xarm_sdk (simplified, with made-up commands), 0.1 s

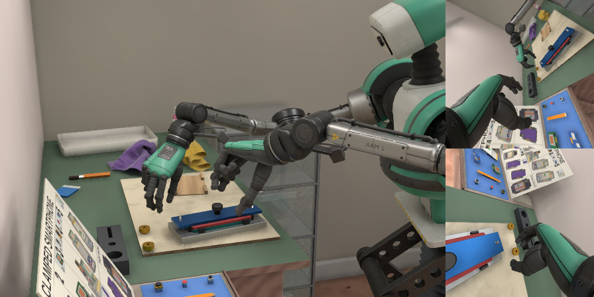R 646 -6 84, 15 -9 -98, 44 90 -1, 39, tips 15 20 124, 24 73 126, 6 73 125, -10 40 66, -21 39 59. L 484 265 210, 50 4 -87, -48 84 -23, 66, tips 15 -6 124, 24 -87 125, 7 -87 125, -10 -40 66, -22 -39 59. Base. Camera 467 1238 599, 3 -96 -29, -100 -3 0
right.set_servo_cartesian([645.9, -6.1, 84.2, -179.5, 10.2, 153.7])
right.set_gripper_position(341)
right.move_thumb(14.9, 19.6, 124.3)
right.move_index(23.8, 73.1, 125.6)
right.move_middle(6.1, 73.2, 125.3)
right.move_ring(-10.5, 39.9, 66.0)
right.move_little(-21.5, 38.7, 59.5)
left.set_servo_cartesian([484.4, 264.5, 209.6, -164.8, 26.3, -143.4])
left.set_gripper_position(583)
left.move_thumb(14.6, -6.4, 124.5)
left.move_index(23.5, -87.3, 125.4)
left.move_middle(6.5, -87.3, 125.4)
left.move_ring(-9.9, -40.4, 66.1)
left.move_little(-21.6, -39.4, 59.2)
base.move(0.0, 0.0, 0.0)

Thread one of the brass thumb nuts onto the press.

right.set_servo_cartesian([665.6, -2.7, 79.1, -179.6, 6.1, 145.2])
right.set_gripper_position(348)
right.move_thumb(14.7, 19.2, 124.3)
right.move_index(23.8, 72.8, 125.6)
right.move_middle(6.1, 73.3, 125.4)
right.move_ring(-9.5, 39.9, 65.9)
right.move_little(-20.9, 38.7, 58.8)
left.set_gripper_position(587)
left.move_thumb(14.8, -6.1, 124.4)
left.move_index(23.5, -87.2, 125.3)
left.move_middle(6.5, -86.9, 125.6)
left.move_ring(-10.0, -39.7, 66.0)
left.move_little(-21.4, -39.4, 59.2)
